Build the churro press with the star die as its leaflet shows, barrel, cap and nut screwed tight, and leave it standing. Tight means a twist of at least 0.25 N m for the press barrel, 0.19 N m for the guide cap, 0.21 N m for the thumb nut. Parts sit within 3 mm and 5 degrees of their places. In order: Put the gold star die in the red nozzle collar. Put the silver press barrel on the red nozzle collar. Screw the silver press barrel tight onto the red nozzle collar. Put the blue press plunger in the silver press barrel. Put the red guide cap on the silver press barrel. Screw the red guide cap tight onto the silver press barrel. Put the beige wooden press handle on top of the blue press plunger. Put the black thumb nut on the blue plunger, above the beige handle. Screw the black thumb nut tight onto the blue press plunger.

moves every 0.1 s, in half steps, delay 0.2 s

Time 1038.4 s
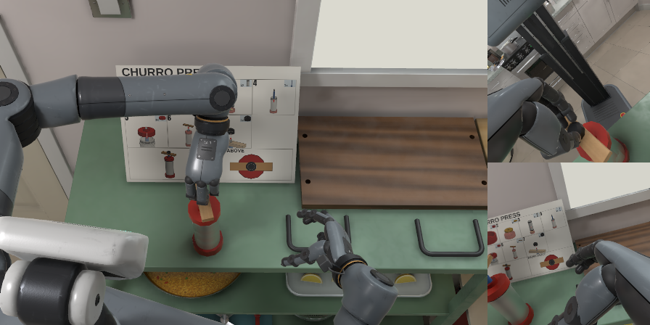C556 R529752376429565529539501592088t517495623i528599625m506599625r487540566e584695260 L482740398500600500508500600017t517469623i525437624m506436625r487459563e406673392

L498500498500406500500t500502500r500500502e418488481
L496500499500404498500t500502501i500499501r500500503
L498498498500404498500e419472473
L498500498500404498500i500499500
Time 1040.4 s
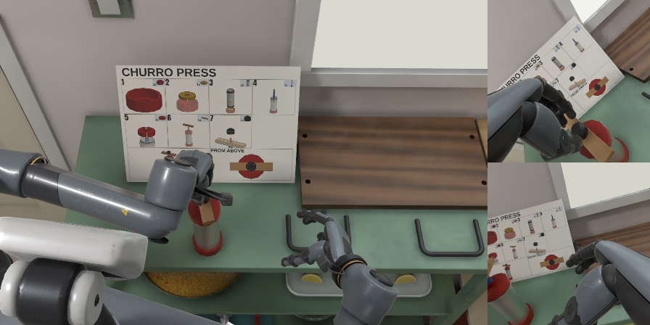C556 R529752376429565529539501592088t517495623i528599625m506599625r487540566e584695260 L482740396501600500493500400026t517474624i525432625m506432625r487459566e389695383

hold
L502506498t500496500i500502500m500502500
L506514497t500495500i500505500m500505500
L504518499500502500500
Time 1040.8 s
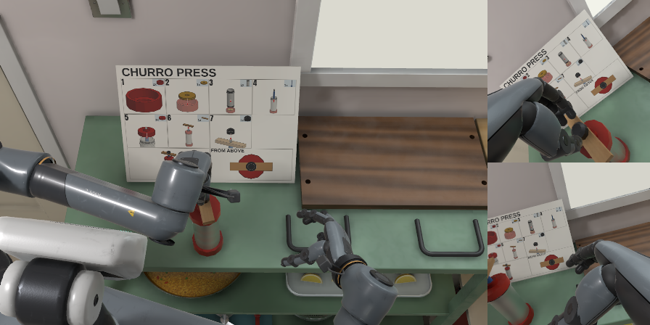C556 R529752376429565529539501592088t517495623i528599625m506599625r487540566e584695260 L482740396500600500495500400026t517474624i525432625m506432625r487459566e390695383

L502516500500506500500t501491498i500505499m500504499
L500512498500520500500t501489497i500505499m500504499r500500498
L498508498500540500500t500501500i500501500m500501500r500501501
L496506499498566500500
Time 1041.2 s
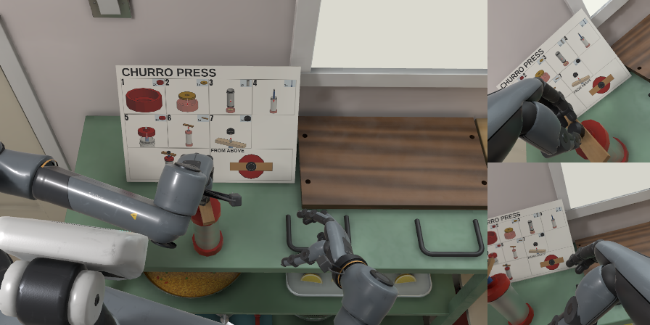C556 R529752376429565529539501592088t517495623i528599625m506599625r487540566e584695260 L483743396500600500492500400015t517468623i525437624m506436624r487459566e389696383

L496506499498588500500m500502500e424442482
L496506499498598500500
L496506499498600500500t499501500
L496504499498596498500i500502500
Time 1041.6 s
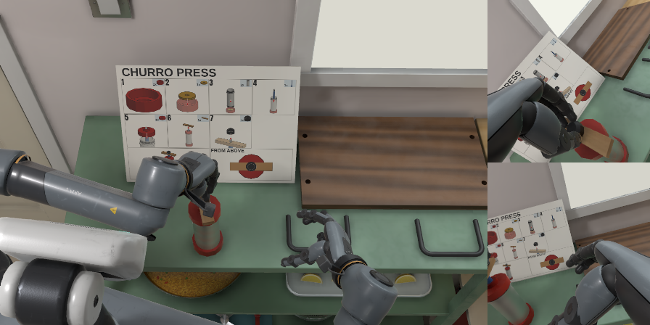C556 R529752376429565529539501592088t517495623i528599625m506599625r487540566e584695260 L483743396499600500442500418016t518470624i525437625m506438624r487460567e376685379

L496504501498594498500
L496504503498586500500t499499500e510422515
L495504505498576500500t499498500m500499500
L495504505498570500500i500503500
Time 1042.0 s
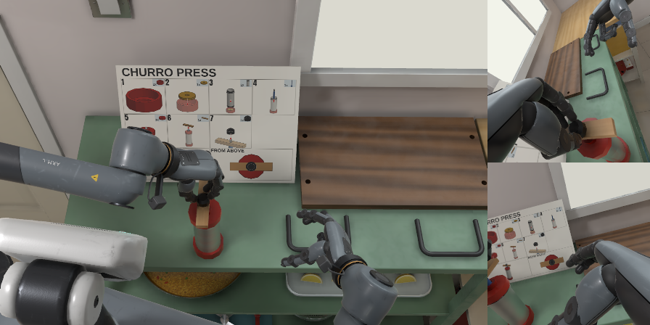C556 R529752376429565529539501592088t517495623i528599625m506599625r487540566e584695260 L482744396500600500403500476017t517471624i525436625m506438624r487460567e373670380

L498504502498572500500
L498504500500576500500t500498499e536520522
L498504498498582500500t500498499i500501499
L498504498498590502500
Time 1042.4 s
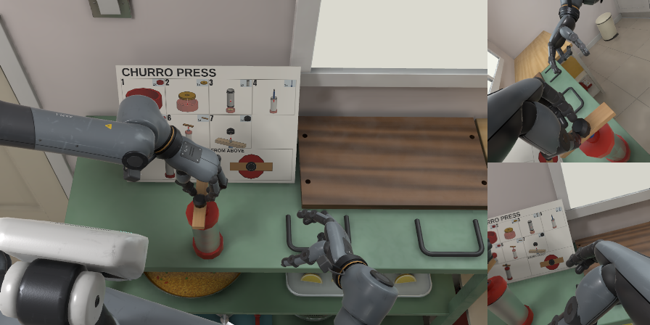C556 R529752376429565529539501592088t517495623i528599625m506599625r487540566e584695260 L482744397500600501405500530016t516470624i525438625m506437624r487460567e380667384

L500502500498598502500
L502500500498600500500e581524527
L504498499500600500500t501501500i500499500
L502498500500598500500e586508518
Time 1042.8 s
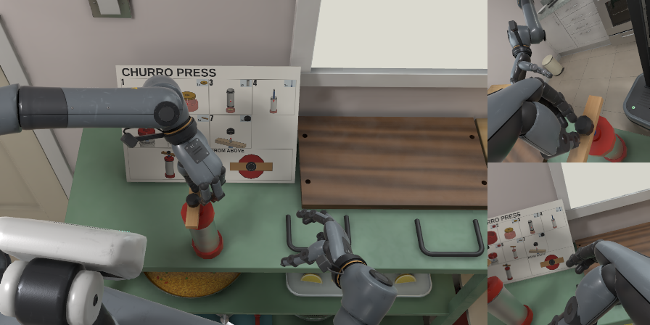C556 R529752376430565529539501592088t517495623i528599625m506599625r487540566e584695260 L481744397500600500445500583014t516468623i525439624m506437624r487460567e394674389

L502500500500586502500
L502498502500568502500i500500501
L500498500500542502500
L498500500500518502500
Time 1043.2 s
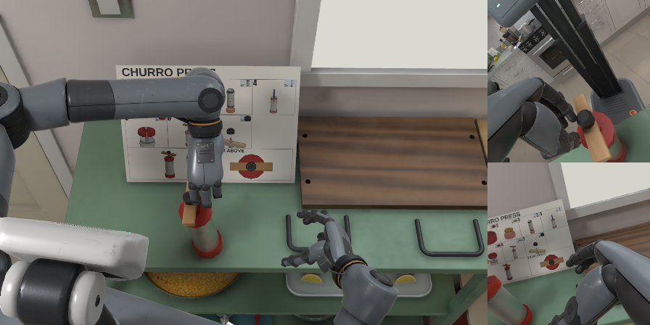C556 R529752376429565529539501592088t517495623i528599625m506599625r487540566e584695260 L482744397500600500509500600015t517469623i525438624m506437624r487460567e409676392

hold
Li500499500
hold
hold
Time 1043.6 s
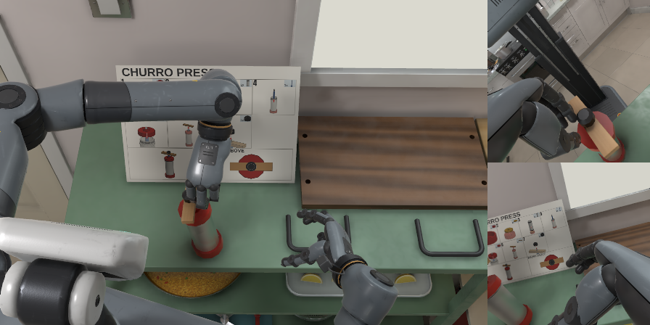C556 R529752376429565529539501592088t517495623i528599625m506599625r487540566e584695260 L482744398500600500522500598015t517469623i525438625m506437624r487460567e411676393

hold
L504500497
L508500497
L510500498
L512500498
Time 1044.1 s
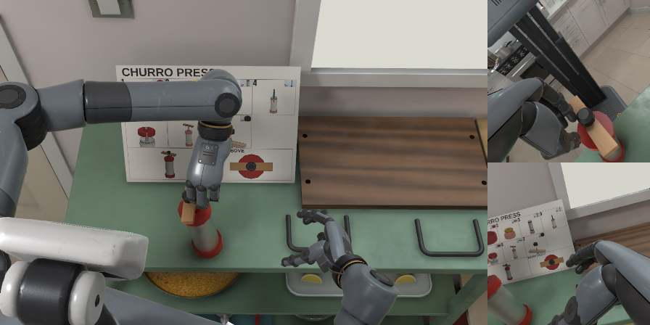C556 R529752376429565529539501592088t517495623i528599625m506599625r487540566e584695260 L483744397499600500522500598016t517469623i525437625m506437624r487460567e412676393

L513500496
L515500495i500500499
L513500496
L512500496
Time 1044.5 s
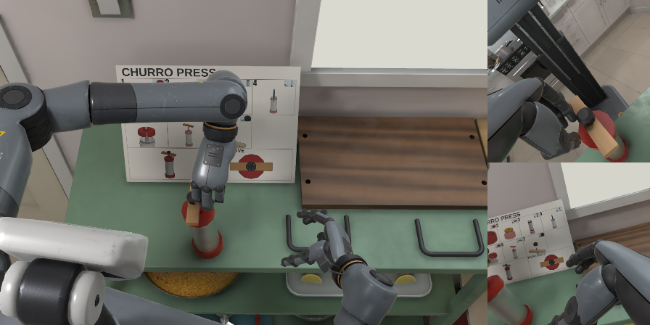C556 R529752376429565529539501592088t517495623i528599625m506599625r487540566e584695260 L485744397499600500522500598016t517469623i525437625m506437624r487460567e415676393

L512498496e510492500
L512498496
L510500498
L508502499
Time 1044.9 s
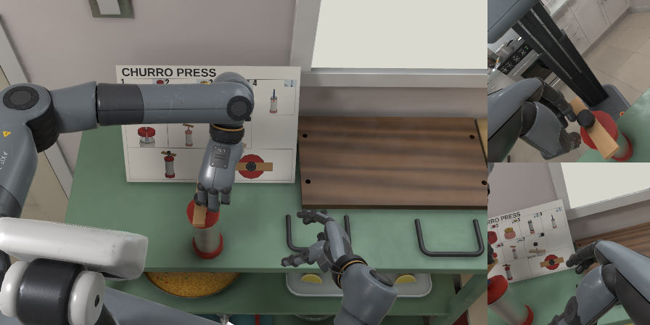C556 R529752376429565529539501592088t517495623i528599625m506599625r487540566e584695260 L488744396499600500522500598016t517469623i525437624m506437624r487460567e417676393

L508500497
L508498497
L506494497
L506488499
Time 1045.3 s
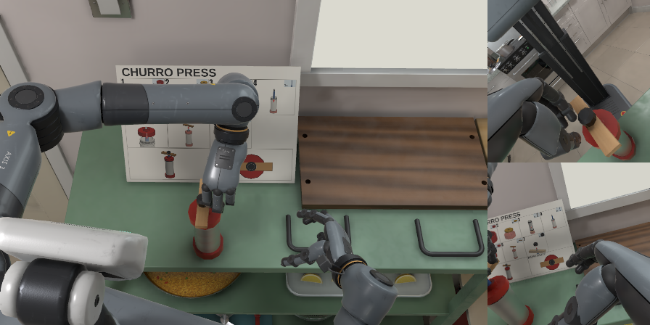C556 R529752376429565529539501592088t517495623i528599625m506599625r487540566e584695260 L490744395499600500522500598016t517469623i525437624m506437624r487460567e419676393

L504482499
L502480500
L500486500
hold
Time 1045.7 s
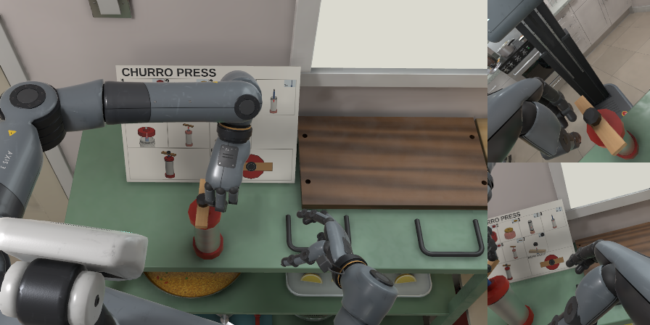C556 R529752376429565529539501592088t517495623i528599625m506599625r487540566e584695260 L491741395499600500522500598016t517469623i525437624m506437624r487460567e419675393

hold
hold
L480500501t500507500i501493500m500493500
L460498504t500509500i501492500m500491500
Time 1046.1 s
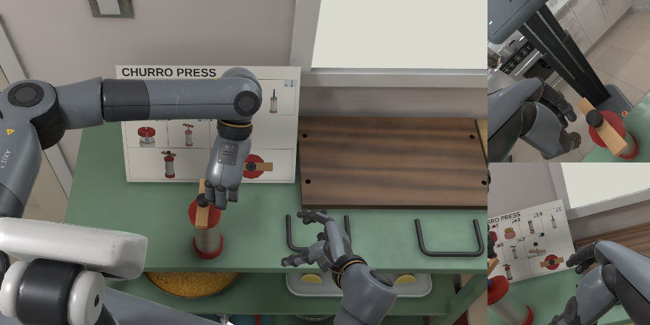C556 R529752376429565529539501592088t517495623i528599625m506599625r487540566e584695260 L491740395499600500522500598016t517469623i525437624m506437624r487460567e419674393

L453498508
L459500507
L476500504
hold
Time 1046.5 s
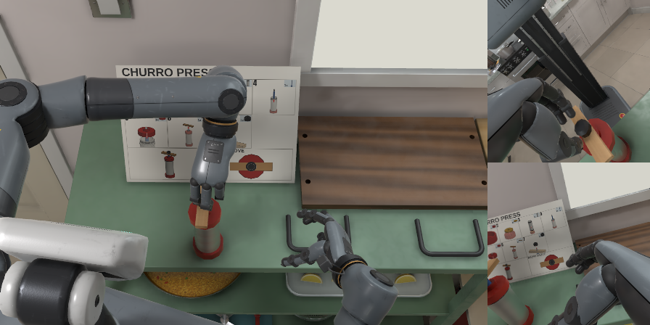C556 R528752376429565529539501592088t517495623i528599625m506599625r487540566e584695260 L482740396500600500521500598032t517478623i526429624m506429624r487460567e411674393

L502500500500500500500t500500501i500499501
hold
R495500505500498500500 L498500500500496500500
R477496530500490502500 L498500500500480500500e488490500
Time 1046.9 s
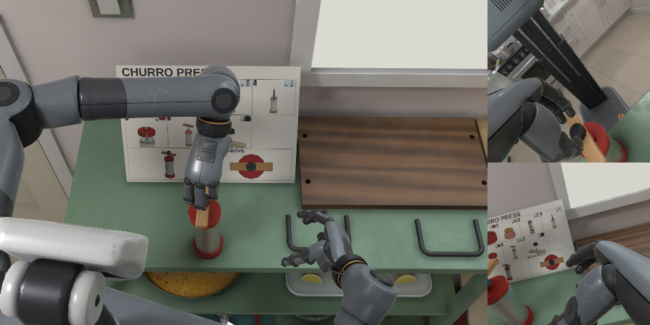C556 R529752376429565529539501592088t517495623i528599625m506599625r487540566e584695260 L482740396500600500522500598034t517478624i526428625m506428624r487460567e410674393

R457494562501482506500 L502500500500460500500
R444494588501476508500e515512615 L502500502500430500500
R435494600501472508500e507510631 L498502502500406498500
R437492587503472508500e502494625 L496500501500396498500
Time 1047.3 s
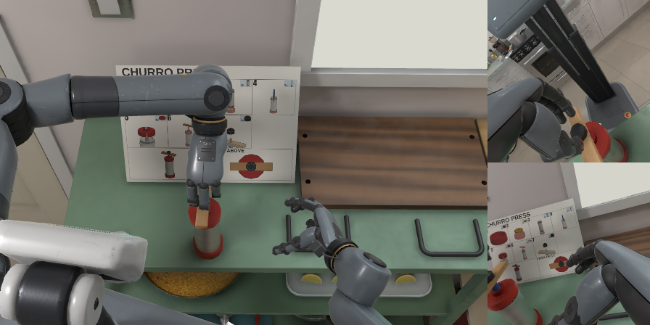C556 R521751388424561521528502596088t517495623i528599625m506599625r487540566e587697277 L482740396499600501490499600033t517478624i526428625m506428624r487460567e404672392

R450492565503478506500e499480606 L494498499500392498500
R473492535e500480561 L495498497500392498500
R493496509500498500500e499492520 L499500496500394498500
L501500496500406498500
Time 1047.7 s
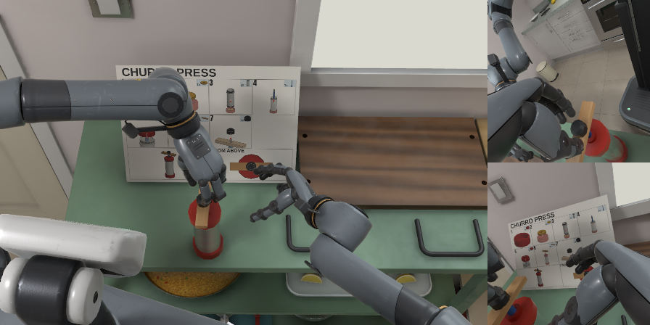C556 R509750402419558509512501599088t517495623i528599625m506599625r487540566e587694299 L481740397499600500422499563033t517478624i526428625m506428624r487460567e385668386

L501498496502420498500
L501500496502424498500e462510476
L501502496500426498500e464556478
Re500500500 L501504496500424498500e470582477
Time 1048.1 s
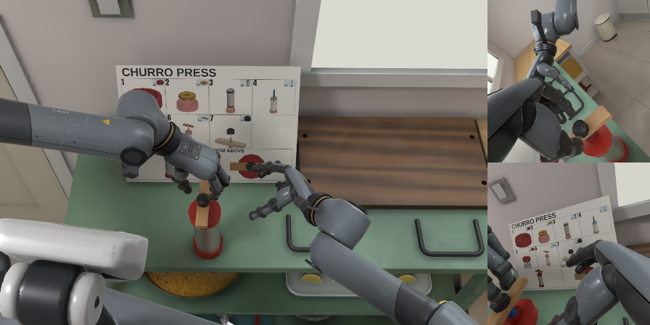C556 R510750401419558509512501599088t517495623i528599625m506599625r487540566e587694299 L482740396499600500400499503033t517478624i526428625m506428624r487460567e374664380

L499502496502418500500e483580483
L502500498502406500500
L506500497502396500500
L508500499504392499500
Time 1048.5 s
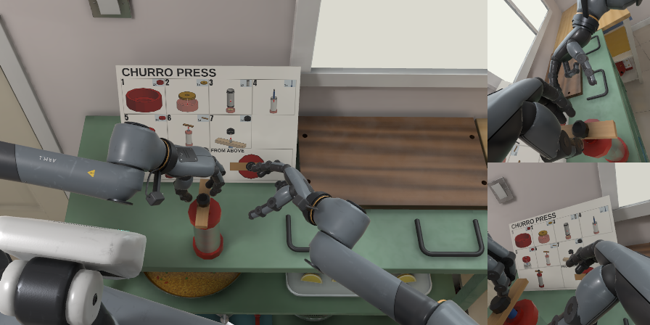C556 R510749402419558509512501599088t517495623i528599625m506599625r487540566e587694299 L482740395499600498418499443033t517478624i526428625m506428624r487460567e371680377

L506500499504400499500
L502500500502420502500e572548521
L502498500502446502500
L500498500502472502500
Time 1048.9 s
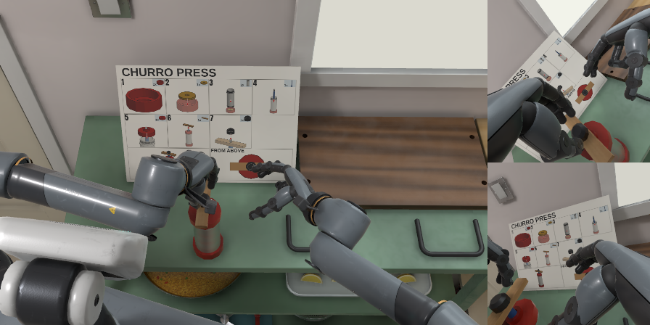C556 R510750402419558509512501599088t517495623i528599625m506599625r487540566e587694299 L483740395501600499475499403033t517478624i526428625m506428624r487460567e385694381

hold
hold
hold
L502502498
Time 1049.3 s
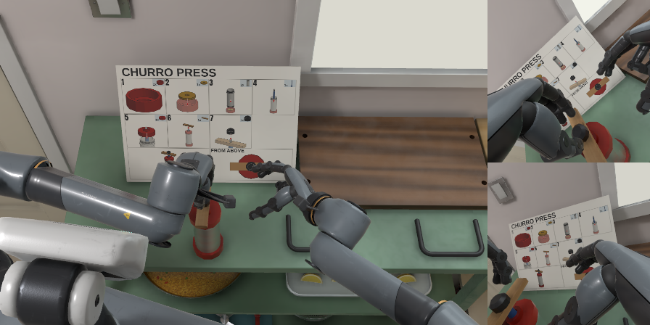C556 R510750402419558509512501599088t517495623i528599625m506599625r487540566e587694299 L483740395500600500487500401033t517478624i526428625m506428624r487460567e388696382

L503506495
L505508495
L505508495
L502508498
